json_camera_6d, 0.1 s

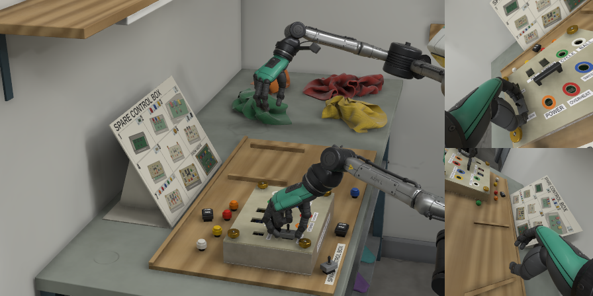R 144 -128 2154, 2 92 39, -77 26 -58, 37, tips 15 21 124, 23 72 125, 6 73 125, -10 40 66, -21 39 60. L 146 186 1649, 0 92 40, 96 11 -26, 30, tips 15 -24 124, 24 -69 126, 6 -69 125, -10 -42 56, -22 -41 51. Base. Camera 898, -2 -92 -38
{"right": {"position": [0.144, -0.128, 2.154], "rotation": [0.634, 0.288, -0.718, -0.773, 0.263, -0.577], "gripper": 0.037, "thumb": [0.015, 0.021, 0.124], "index": [0.023, 0.072, 0.125], "middle": [0.006, 0.073, 0.125], "ring": [-0.010, 0.040, 0.066], "little": [-0.021, 0.039, 0.060]}, "left": {"position": [0.146, 0.186, 1.649], "rotation": [0.282, -0.383, 0.880, 0.959, 0.108, -0.260], "gripper": 0.030, "thumb": [0.015, -0.024, 0.124], "index": [0.024, -0.069, 0.126], "middle": [0.006, -0.069, 0.125], "ring": [-0.010, -0.042, 0.056], "little": [-0.022, -0.041, 0.051]}, "base": [0.000, 0.000, 0.000]}

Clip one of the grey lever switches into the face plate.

{"right": {"position": [0.144, -0.128, 2.154], "rotation": [0.634, 0.289, -0.718, -0.773, 0.262, -0.578], "gripper": 0.037, "thumb": [0.015, 0.021, 0.124], "index": [0.023, 0.073, 0.125], "middle": [0.006, 0.073, 0.125], "ring": [-0.010, 0.040, 0.066], "little": [-0.021, 0.039, 0.059]}, "left": {"position": [0.145, 0.186, 1.650], "rotation": [0.282, -0.383, 0.880, 0.959, 0.109, -0.261], "gripper": 0.015, "thumb": [0.016, -0.033, 0.122], "index": [0.023, -0.064, 0.125], "middle": [0.006, -0.064, 0.124], "ring": [-0.010, -0.043, 0.056], "little": [-0.021, -0.041, 0.051]}, "base": [0.000, 0.000, 0.000]}
